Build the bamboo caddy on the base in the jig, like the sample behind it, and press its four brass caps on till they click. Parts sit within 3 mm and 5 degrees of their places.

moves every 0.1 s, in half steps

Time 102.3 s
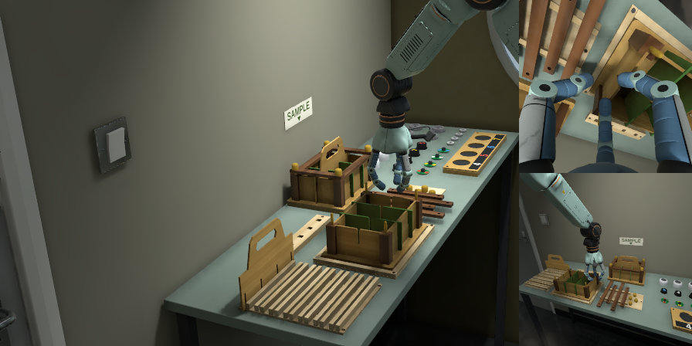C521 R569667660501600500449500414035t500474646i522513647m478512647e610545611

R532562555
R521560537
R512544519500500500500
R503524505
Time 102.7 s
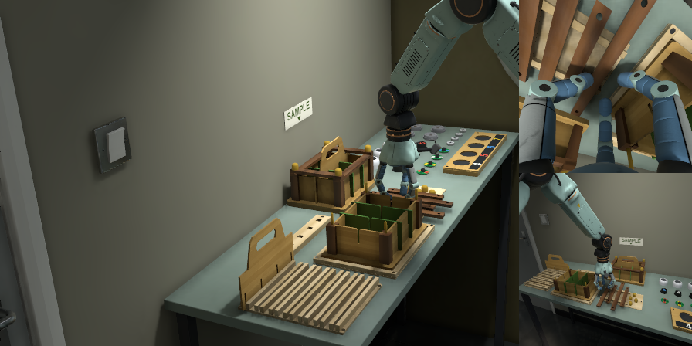C521 R574679668501600499449499414035t500474646i522513647m478512647e607552620

R500510500
hold
hold
R500508500
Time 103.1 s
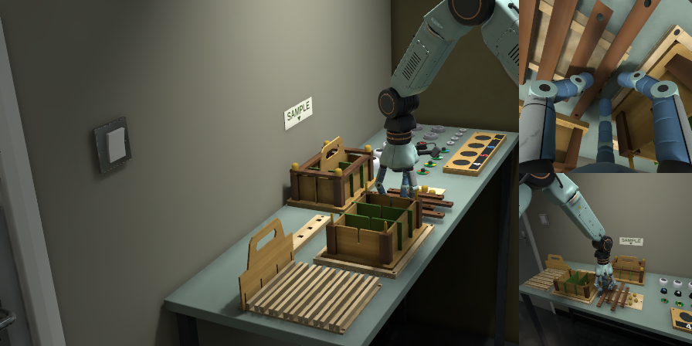C521 R574680668501600499449500414035t500474646i522513647m478512647e607553621

R500518500
R500526500
R502528499
R500522500
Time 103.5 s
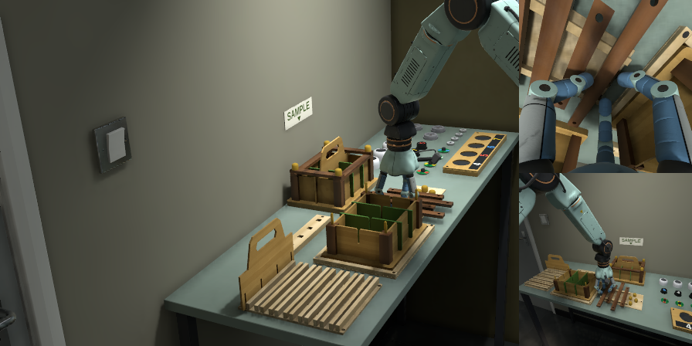C521 R574685668501600499449500414035t500474646i522513647m478512647e605556623

R500514500
R500508500
hold
hold
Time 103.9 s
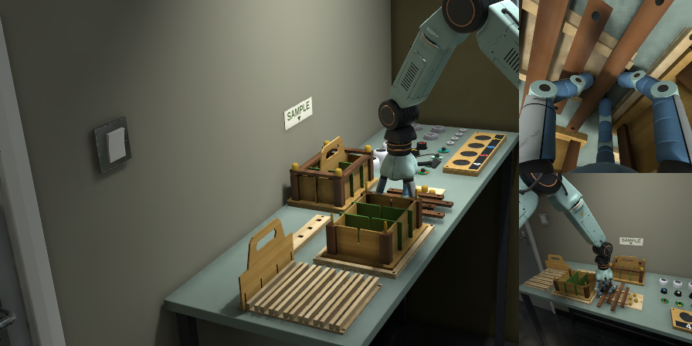C521 R574687668501600499449500414035t500475646i522513647m478512647e605557624

hold
Rt500504500i495497500m505497500
hold
Rt500504500i495497500m505497500
Rt500499500i495497500m501500500
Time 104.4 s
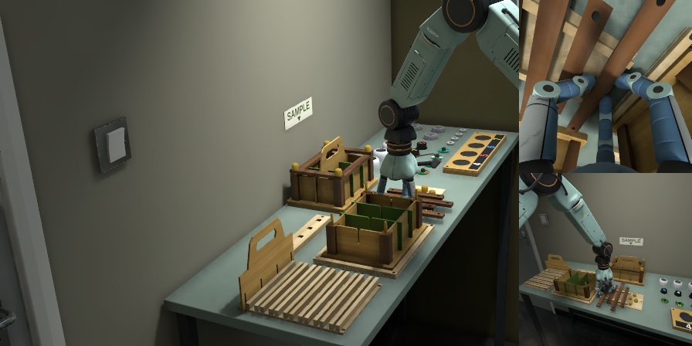C521 R574687668501600499449500414027t500477647i518511647m482511647e605557624

Rt500499500i495497500
Ri494496499
Rt500504499i497498498m504497498
Rt500508497i495496496m509495496
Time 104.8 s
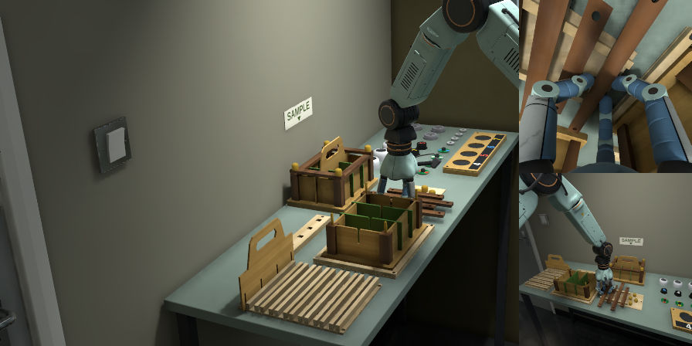C521 R574687668501600499449500414024t500476647i514509647m484510646e605557624

Rt500510496i493495495m511493495
Ri494494496m507494496
R500492500m503495498
R500478500t500508497i497493498m501495499
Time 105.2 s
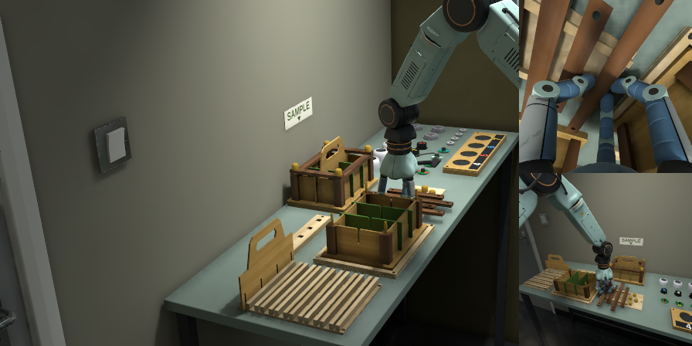C521 R574686668501600499449500414018t500477646i511509645m489509645e605557623

R501454497500502500500i498493498
R499426494500506500500
R496406482500518500500m501494498
R493402463499536498500
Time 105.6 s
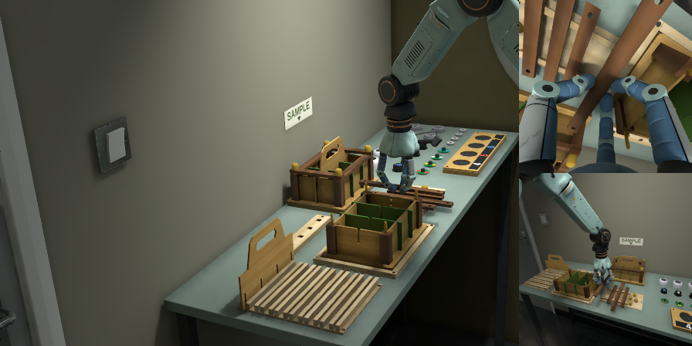C521 R574669666501600500440500420018t500477646i511508645m488508645e610548616

R489416447498550496500t500509497i499493498
R486442440498560496500
R487460437498564496500i499493498m500494499
R487468437498566496500
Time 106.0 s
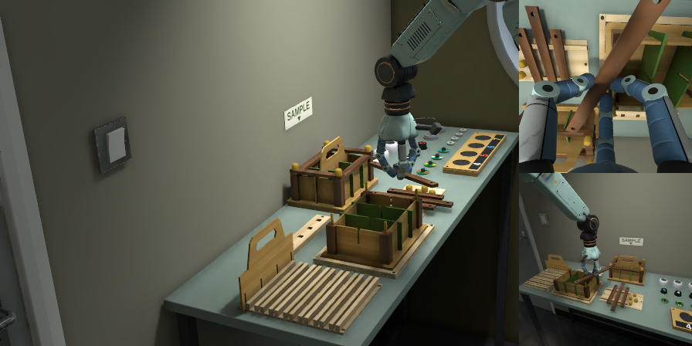C521 R571657652503600499411502454019t500476647i512508645m488508645e614540604

R486468436499566498500
R486468436499564498500
R486468436498566496500t500510496i500493499m499494499
R487470437500566496500
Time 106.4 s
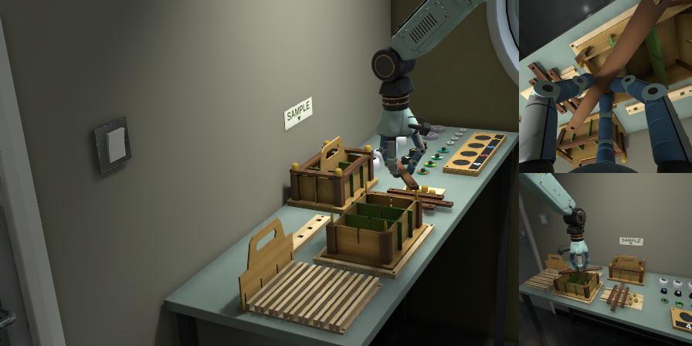C521 R569650638504600498400505502019t500476647i512507645m488508645e618535596

R487476437500564496500
R486488436500564496500
R488518445500556496500
R493556463499540498500
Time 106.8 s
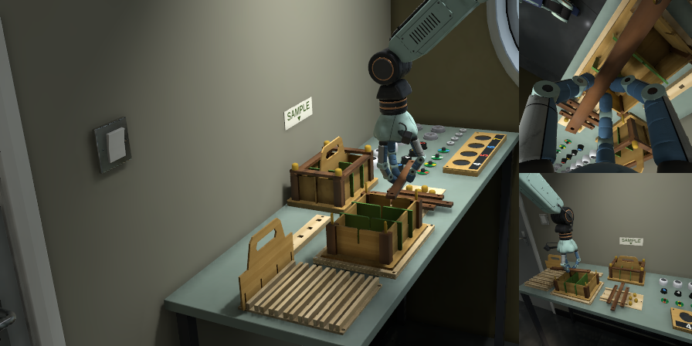C521 R566651626507600497411507545019t500476647i512507646m488508645e619533590

R496568478500524500500
R498552492500510500500
R499530498
R500512500
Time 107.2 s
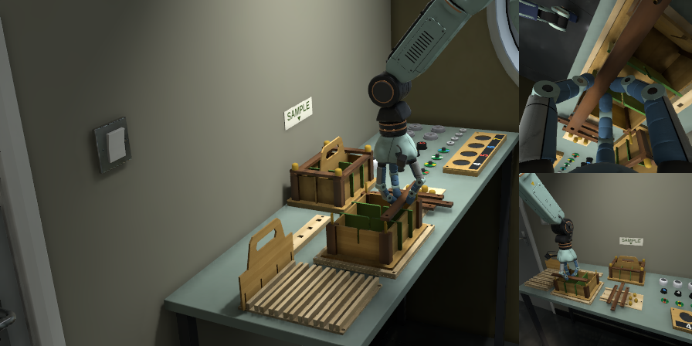C521 R566661624507600496414508551019t500476647i512507646m488508645e613536593

hold
hold
R500500500499500498500
R496502502495500494500
R495506503490500489500
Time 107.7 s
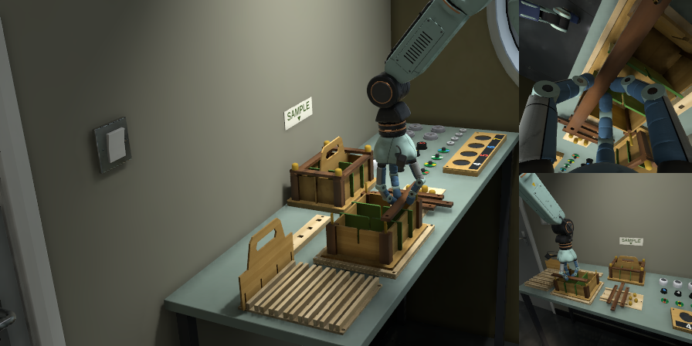C521 R566661624509599495414510551019t500476647i512507646m488508645e612537594

R496510502491500491500
R498510501
R500510500
R500510500
